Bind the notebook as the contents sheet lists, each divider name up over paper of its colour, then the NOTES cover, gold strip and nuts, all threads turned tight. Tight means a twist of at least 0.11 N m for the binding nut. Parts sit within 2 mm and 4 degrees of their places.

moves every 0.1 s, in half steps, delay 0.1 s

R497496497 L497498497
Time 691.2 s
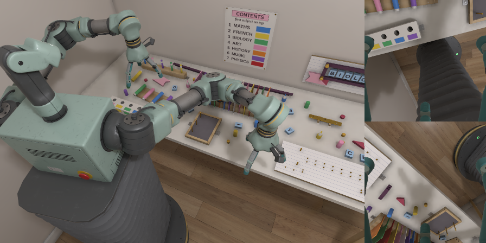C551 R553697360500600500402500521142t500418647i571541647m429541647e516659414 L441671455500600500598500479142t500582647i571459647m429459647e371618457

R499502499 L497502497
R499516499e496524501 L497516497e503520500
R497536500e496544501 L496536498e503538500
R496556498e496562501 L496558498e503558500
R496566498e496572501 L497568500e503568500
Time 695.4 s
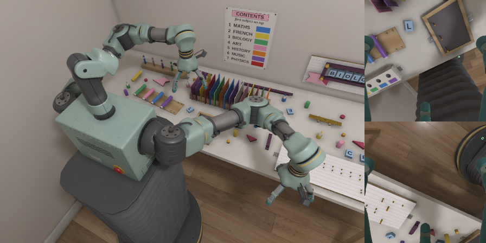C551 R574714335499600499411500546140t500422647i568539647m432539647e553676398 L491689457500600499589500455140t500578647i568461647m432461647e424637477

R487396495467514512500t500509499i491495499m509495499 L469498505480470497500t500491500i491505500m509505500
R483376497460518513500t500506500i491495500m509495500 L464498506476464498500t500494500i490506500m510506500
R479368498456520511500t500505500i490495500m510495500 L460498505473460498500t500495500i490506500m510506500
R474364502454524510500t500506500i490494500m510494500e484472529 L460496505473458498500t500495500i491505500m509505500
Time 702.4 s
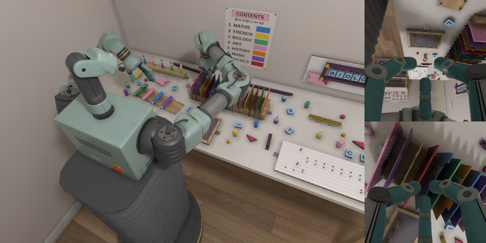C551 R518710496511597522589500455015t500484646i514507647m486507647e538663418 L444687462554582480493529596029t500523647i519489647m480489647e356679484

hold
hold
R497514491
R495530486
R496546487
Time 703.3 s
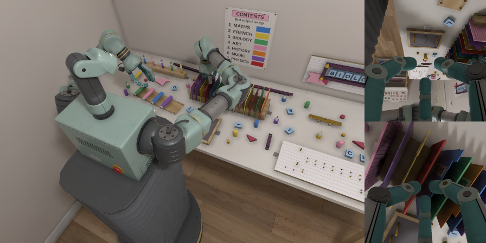C551 R518720495511597522589500454015t500484646i514507647m486507647e539667417 L444687462554582480493529596029t500523647i519489647m480489647e357679484

R501544501500500500500
R503528500
R501514499
hold
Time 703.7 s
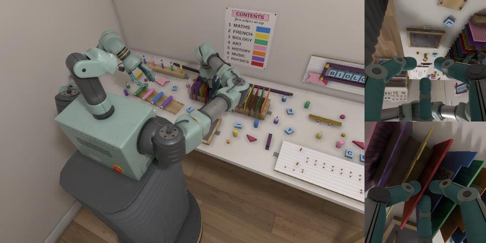C551 R518726495511597521589500454015t500484646i514507647m486507647e538670417 L444687462554582480493529596029t500523647i519489647m480489647e357679484

hold
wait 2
R500500497t500505500i495498500m505498500
R500504497
Rt500505500i495497499m505497499
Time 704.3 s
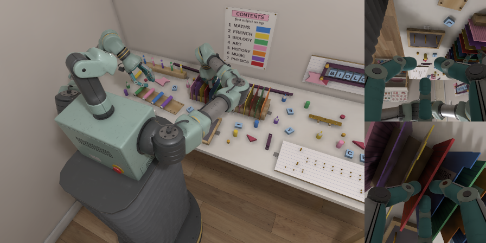C551 R518727495511597521589500454011t500487646i512507647m488507647e538671417 L444687462554582479493529596029t500523647i519489647m480489647e357679484

R500504497t500505500i495497499m505497499
Rt500499500i495497500m501499500
hold
Rt500503499i498498499m502498499
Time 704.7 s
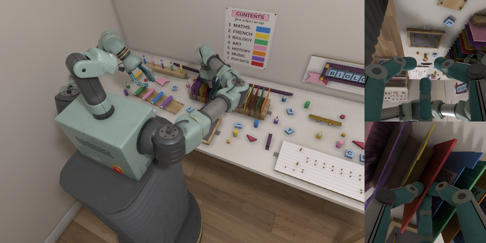C551 R518728495511597521589500454004t500488647i507505647m492505647e538671417 L444687462554582480493529596029t500523647i519489647m480489647e357679484

Rt500508497i495496495m506496496
Rt500511496i491494493m510494494
R500492497t500511495i490493493m511493493
R500472497
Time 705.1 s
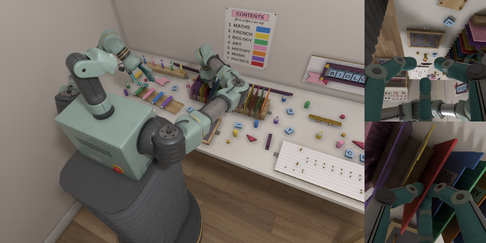C551 R518728495511597521589500454001t500490647i506505646m493505646e538671417 L444687462554582479493529596029t500523647i519489647m480489647e357679484

R499444496
R497408491
R493382484
R489362477
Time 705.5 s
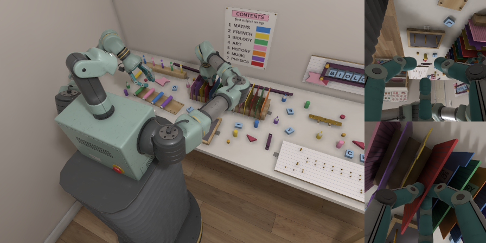C551 R518720495511597522589500454001t500490647i506505646m493505646e539664417 L444687462554582479493529596029t500523647i519489647m480489647e357679484

R487358466e510418493
R486378447504500510500e529444473
R488408429511500523500
R494452415516502534500 L502498496
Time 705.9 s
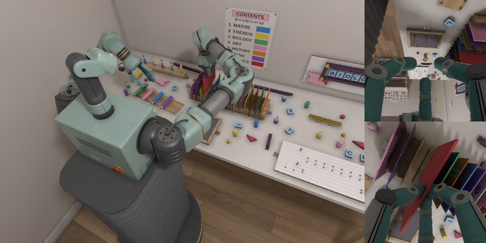C551 R516700490509597523589502455001t500490647i506505646m494505646e543654413 L444687462554582479493529596029t500523647i519489647m480489647e356679484

R498484408521500543500
R501508405523500547500
R501518405523500547500
R498522405523500547500
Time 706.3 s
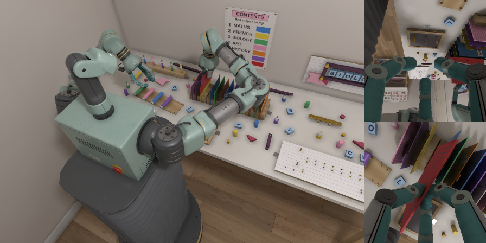C551 R515697477489594533586526456001t500490647i506505646m494505646e556665396 L444687462554582479493529596029t500523647i519489647m480489647e357679484

R498524405523500547500
R498524405524500549500
R498526405524500549500
R498528408524500549500
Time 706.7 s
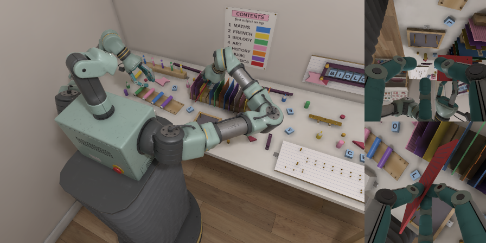C551 R514701463466583544576552461001t500490647i506505646m494505646e563680375 L444687462554582479493529596029t500523647i519489647m480489647e357679484

R500532412524500549500e503586352
R502542421524500549500
R503552431524500549500
R505560435524500549500
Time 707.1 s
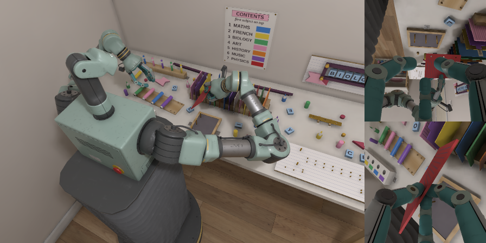C551 R513706451447565554560574469001t500490647i506505646m494505646e562693352 L445687462554582480493529596029t500523647i519489647m480489647e357679484

R506564439523500547500
R506566442523502547500
R507568444523502547500
R506568445524502549500
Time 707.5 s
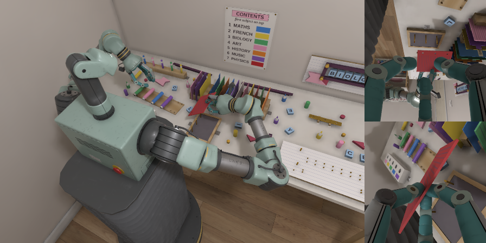C551 R514715442433543561539590480001t500490647i506505646m494505646e557702335 L445687462554582480493528596029t500523647i519489647m480489647e357679484

R506568445524502546500
R506566453520502539500
R504562463516502529500
R501556477511500517500
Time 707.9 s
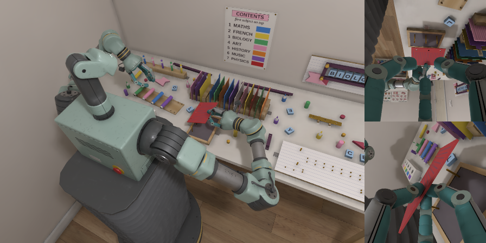C551 R515725434427519565517598491001t500490647i506505646m494505646e547713325 L445687462554582480493528596029t500523647i519489647m480489647e357679484

R497546489
R497530494
hold
hold
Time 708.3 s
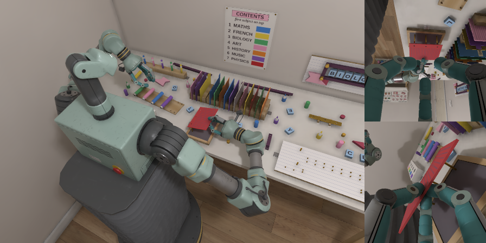C551 R515732432426513566512599494001t500490647i506505646m494505646e544716325 L445687462554582480493528596029t500523647i519489647m480489647e357679484

R497500497
hold
hold
hold
hold
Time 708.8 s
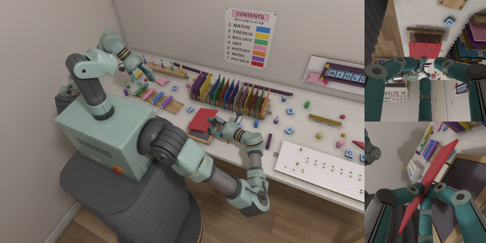C551 R515733432426513566512599494001t500490647i506505646m494505646e543717325 L445687462554582480493528596029t500523647i519489647m480489647e357679484

R499496501
hold
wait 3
R500502500504500502500
R503508500507498502500
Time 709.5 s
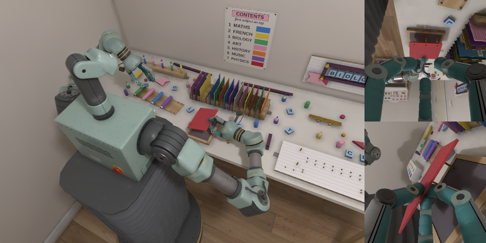C551 R515733432426513566512599494001t500490647i506505646m494505646e543717325 L445687462554582480493528596029t500523647i519489647m480489647e357679484

R504510499507498502500
R501510499
R500510497
R497510497
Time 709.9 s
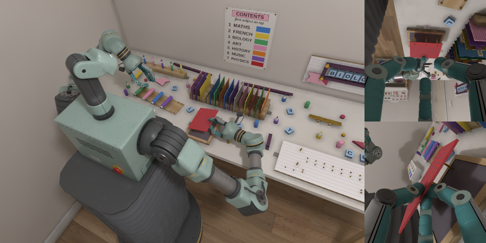C551 R515734433425510565511599497001t500490647i506505646m494505646e542718326 L445687462554582480493528596029t500523647i519489647m480489647e357679484

R497516497
R496522498500500497500
R497526500
R497524500499500496500
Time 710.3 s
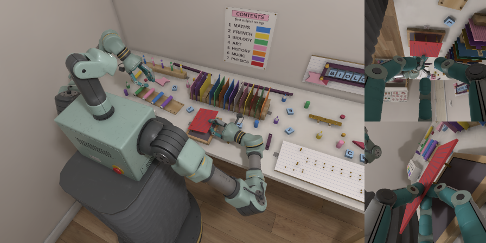C551 R515737432425510565512599498001t500490647i506505646m494505646e541719327 L445687462554582480493528596029t500523647i519489647m480489647e357679484

hold
R497506500
hold
hold
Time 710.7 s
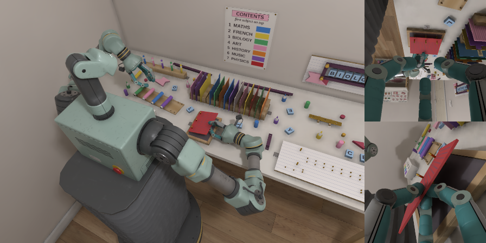C551 R515740433425512565513599497001t500490647i506505646m494505646e541720327 L445687462554582480493528596029t500523647i519489647m480489647e357679484

R499498499
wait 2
Rt500506497i495495496m506496496
Rt500499499i502500499m498500499
Rt500495500i507503501m493503501
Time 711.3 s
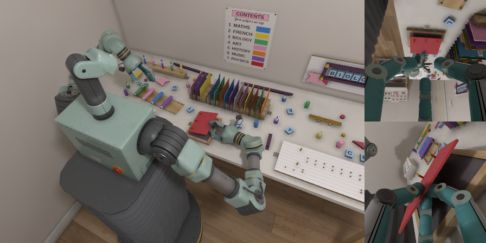C551 R515740433425512565513599497002t500489647i506505646m493505646e541720327 L445687462554582480493528596029t500523647i519489647m480489647e357679484

Rt500495500i508503501m493503501
Rt500495500i508503501m493502501
Rt500498499i504501500m497501500
Rt500500499i501500500m498500500
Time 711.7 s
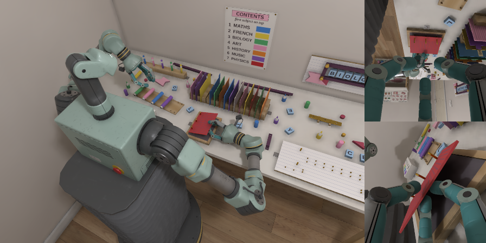C551 R515740433425512565513599497017t500483647i514508647m486508647e541720327 L445687462554582480493528596029t500523647i519489647m480489647e357679484

R500496497t500501500
R513490490497500494500
R529480484493500487500
R540456478488500476500m500499500
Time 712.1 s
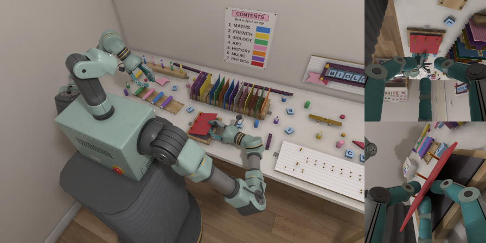C551 R517739432425514565515599496016t500484646i514508647m485509647e542718326 L445687462554582480493528596029t500523647i519489647m480489647e357679484

R546432479483500467500
R547416489480500458500m501499500
R549412503477500456500
R555420520477500453500
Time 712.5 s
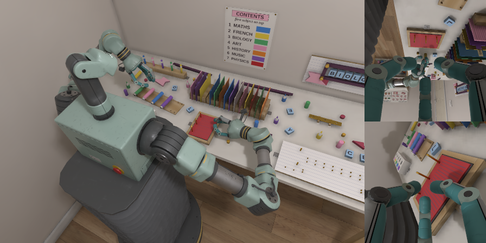C551 R524730430430534563534593486016t500484647i514508647m486508647e553703324 L445687462554582480493528596029t500523647i519489647m480489647e357679484

R563430531476502451500
R567440539476502451500
R570444542475502450500
R570446542475502450500
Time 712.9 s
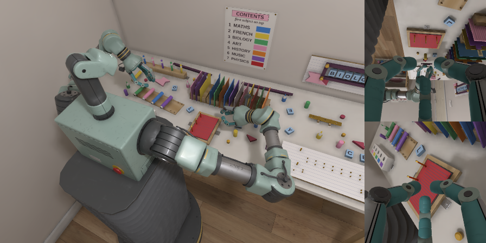C551 R534721435442559557555579475015t500484647i514508647m486508647e561691331 L445687462554582480493528596029t500523647i519489647m480489647e357679484

R571446543475502450500
R571450546475504450500
R572454550475504450500
R575464559475502450500
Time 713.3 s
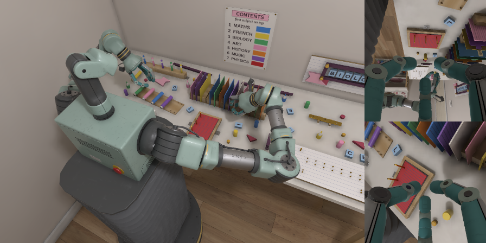C551 R546715441460579547573558464015t500484647i514508647m486508647e565683344 L445687462554582480493528596029t500523647i519489647m480489647e357679484

R575476567476502451500
R579486574476502451500
R578492577475502450500
R580494579476502448500
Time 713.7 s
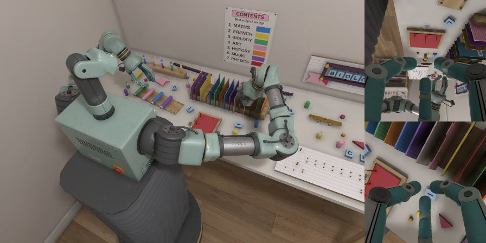C551 R559713452482592536584533458015t500484647i514508647m486508647e566676362 L445687462554582480493528596029t500523647i519489647m480489647e357679484

R577498579476502448500
R570514571479502454500
R558534561481500463500
R540552542488500476500
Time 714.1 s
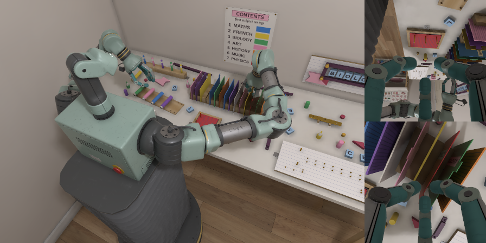C551 R571715463505597524589507454015t500484647i514508647m486508647e563670379 L445687462554582480493528596029t500523647i519489647m480489647e357679484

R523560525
R511558512
R505552506
R500534503
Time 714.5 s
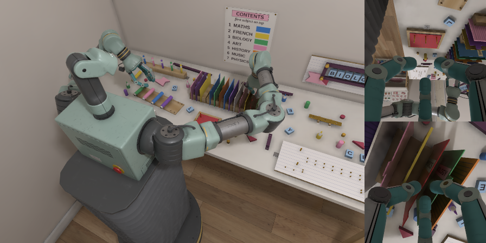C551 R574724466510597521589500455015t500484647i514508647m486508647e561673383 L445687462554582480493528596029t500523647i519489647m480489647e357679484

R499518501
hold
R499500499
hold
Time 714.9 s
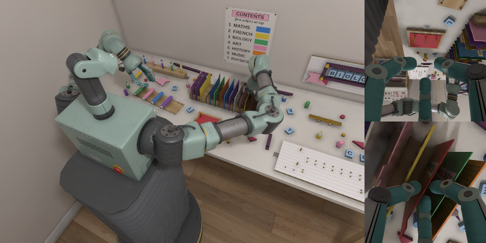C551 R574727467511597522589500454015t500484647i514508647m486508647e561675384 L445687462554582480493528596029t500523647i519489647m480489647e357679484

hold
R499500499t500504500i496498500m504498500
R499504499t500505500i496497500e494510508
R499506499t500505500i495497500m505498500e493516507
Rt500505500i495497500m505497500e494510508
Rt500505500i495497500m505497500
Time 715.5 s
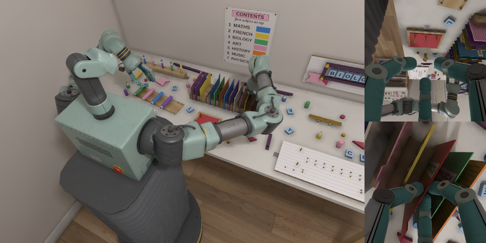C551 R574727467511597522589500454006t500489647i510506647m490506647e560676384 L445687462554582480493529596029t500523647i519489647m480489647e357679484

R497500497t500499500i495497500m503498500
Rt500502498i497498498m503498498
Rt500506496i494496495m506495495
Rt500511495i491494493m510494493
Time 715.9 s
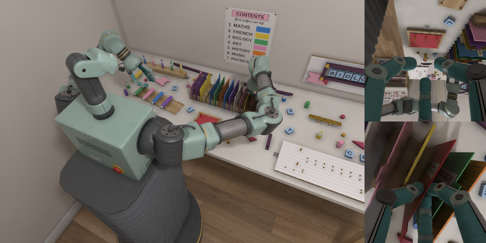C551 R574728467511597522589500454002t500490647i507505647m493505647e560676384 L444687462554582480493528596029t500523647i519489647m480489647e357679484

R499494499i491493493m510493493
R499472499i491493494
R497444497
R496408493m509493494
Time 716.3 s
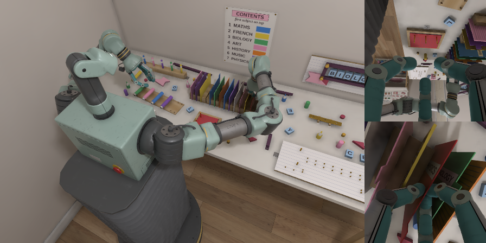C551 R574727467511597522589500454000t500491646i506504646m494504646e561675384 L445687462554582480493529596029t500523647i519489647m480489647e357679484

R492382486
R489364477
R481360468501500501500
R466378458504500510500
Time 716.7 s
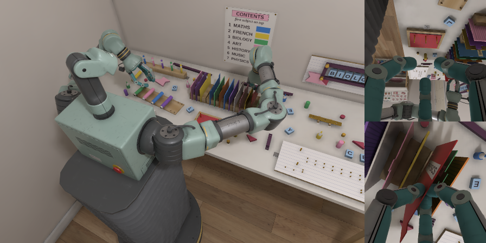C551 R573710465511597522589500455000t500491646i506504646m494504646e563664382 L445687462554582480493528596029t500523647i519489647m480489647e357679484

R450404451509500521500e515478458
R435448446515500533500e517518445
R427484443520500542500e517546434
R422508444521500546500
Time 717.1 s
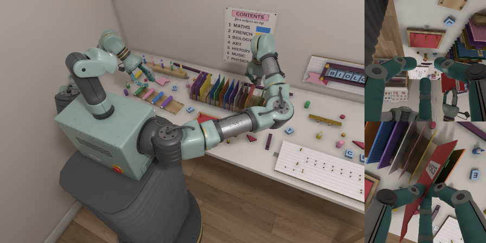C551 R566696458500596527588512455000t500491646i506504646m494504646e566663374 L444687462554582480493529596029t500523647i519489647m480489647e357679484

R420518444523500547500
R418520445524500549500
R418524445524500549500
R418524445524500549500
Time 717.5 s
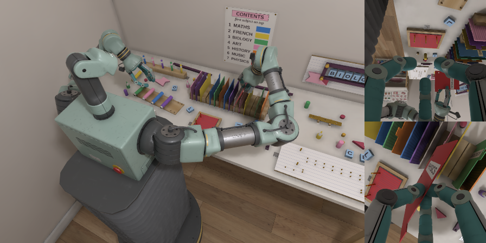C551 R553699450478589539582539458000t500491646i506504646m494504646e567674360 L445687462554582480493528596029t500523647i519489647m480489647e357679484

R418524445524500549500
R418526448524500549500
R421532451523500547500
R426542457523500547500e473570419
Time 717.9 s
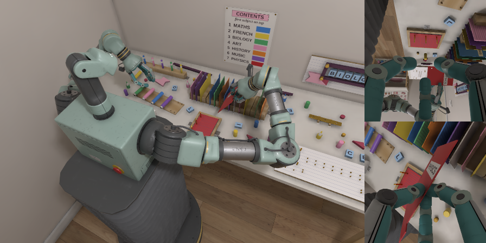C551 R540703443457575549569563465000t500491646i506504646m494504646e565684346 L445687462554582480493528596029t500523647i519489647m480489647e357679484

R432550466523500547500
R436560470524500549500
R439564473524500549500
R441568473524500549500
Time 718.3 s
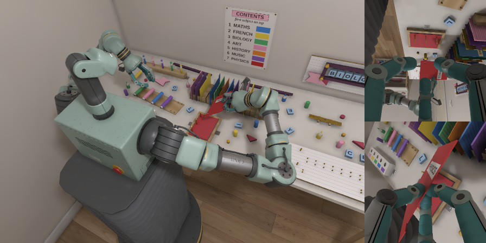C551 R529710438440556558551582474000t500491646i506504646m494504646e560695334 L445687462554582479493529596029t500523647i519489647m480489647e357679484

R441568473523502547500
R443568474523502547500
R444566476523502544500
R452564479519500537500
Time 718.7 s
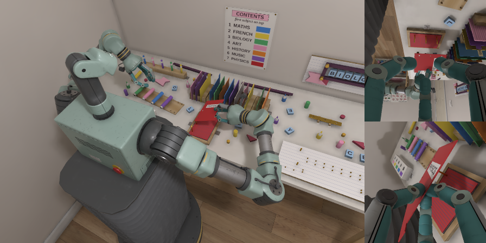C551 R520720435429531563529595485000t500491646i506504646m494504646e550709327 L445687462554582480493529596029t500523647i519489647m480489647e357679484

R462562483516500529500
R476556489
R486546494
R493530498
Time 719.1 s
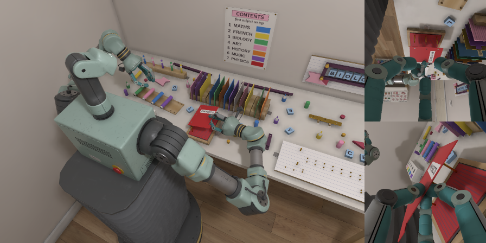C551 R515729433426515565514599493000t500491646i506504646m494504646e541718326 L445687462554582480493528596029t500523647i519489647m480489647e357679484

R496516498
hold
hold
hold
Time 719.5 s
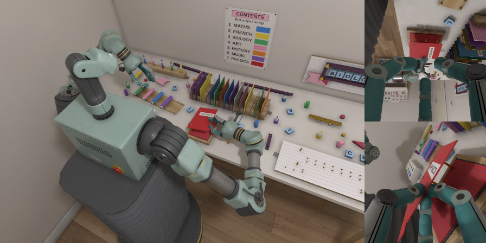C551 R515733433426514565513599494000t500491646i506504646m494504646e541719326 L445687462554582480493528596029t500523647i519489647m480489647e357679484

hold
R501502499501498499500
R506506497503498497500
R506510497
R503510497503498497500
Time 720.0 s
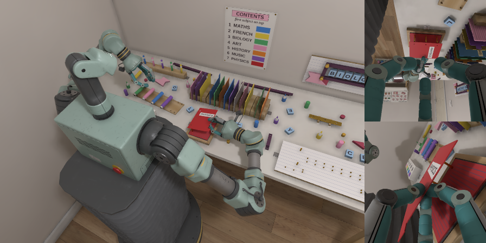C551 R515733432425514565514599494000t500491646i506504646m494504646e541720326 L445687462554582480493528596029t500523647i519489647m480489647e357679484

R500510497
R499512499
R497520500500500497500
R497528500
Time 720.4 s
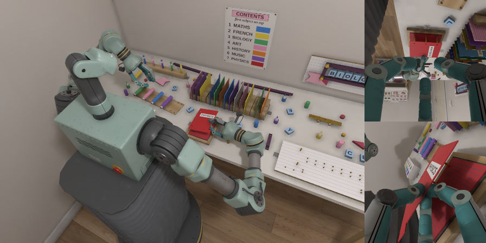C551 R515735432425514565515599496000t500491646i506504646m494504646e540720327 L445687462554582480493528596029t500523647i519489647m480489647e357679484

R497530500497500497500
R496528498
R497518500
hold
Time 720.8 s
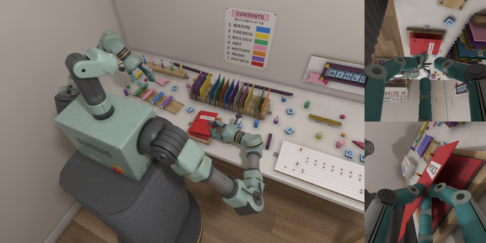C551 R515740432425516564516599494000t500491646i506504646m494504646e539721327 L445687462554582480493528596029t500523647i519489647m480489647e357679484

R499502499
hold
hold
Rt500507497i493495496m508495496
Rt500502499i497498499m503498499
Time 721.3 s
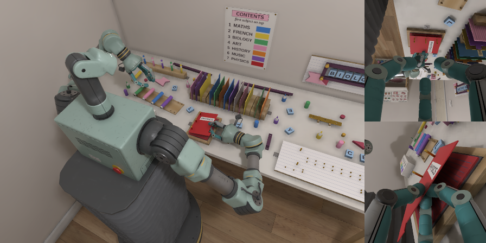C551 R515741433425516564516598494000t500491646i506504646m494504646e539721328 L445687462554582480493528596029t500523647i519489647m480489647e357679484

Rt500499500i501500500m499500500
Rt500498500i502501500m498501500
Rt500497499i503502499m497501499
Rt500496499i504502499m496502499
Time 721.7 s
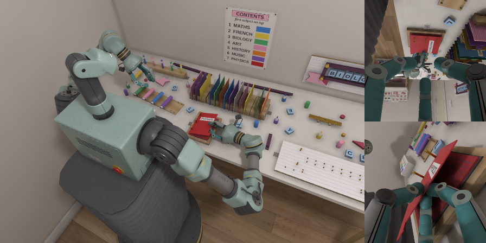C551 R515741432425516564516598494004t500489647i508506647m492506646e539721328 L445687462554582480493528596029t500523647i519489647m480489647e357679484

Rt500496500i505502500m495502500
hold
R500496497500500497500i503501501m497501501
R514492492497500494500
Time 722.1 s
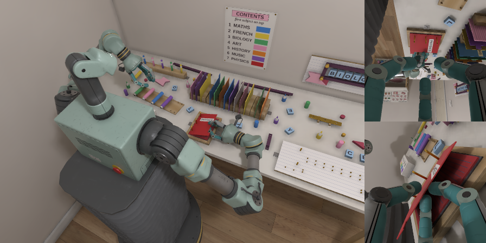C551 R515741432425516564516598494013t500485647i512508646m488508646e539721327 L445687462554582480493528596029t500523647i519489647m480489647e357679484

R529482484493500487500
R539458480488500478500
R542434480484500468500
R540416493481500460500e570412492
